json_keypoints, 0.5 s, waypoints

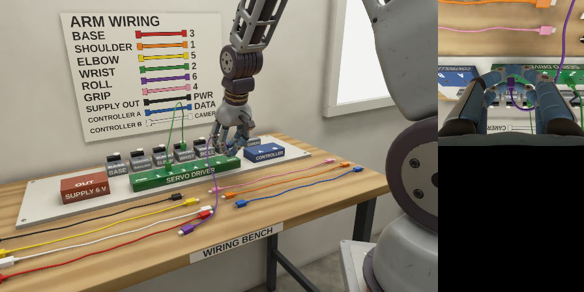R 653 -408 94, 19 -25 -95, 75 66 -2, 0, tips 18 -3 145, 18 6 146, -18 12 145, -18 -13 145. Camera 481 345 376, 24 -91 -34, -97 -24 -4
{"arm": {"points": [630.1, -378.2, 207.5, 645.7, -414.4, 93.7, 660.7, -401.2, 93.3], "thumb": [18.4, -2.8, 145.2], "index": [18.4, 6.3, 145.5], "middle": [-18.4, 12.0, 145.4], "ring": [-18.4, -13.2, 145.3]}}

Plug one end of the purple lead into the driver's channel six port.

{"arm": {"points": [665.4, -397.5, 190.2, 684.8, -434.5, 77.3, 700.1, -421.6, 77.5], "thumb": [18.4, 23.9, 127.1], "index": [18.4, -31.4, 117.1], "middle": [-18.4, -27.2, 118.9], "ring": [-18.4, 25.9, 119.7]}}
